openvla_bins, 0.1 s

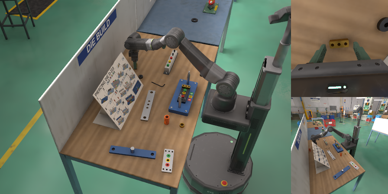R -75 -248 2272, 1 69 72, -3 72 -69, 74. Base. Camera 1493, -2 -70 -72

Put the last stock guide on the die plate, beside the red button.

128 131 131 128 128 128 171 128 128 128
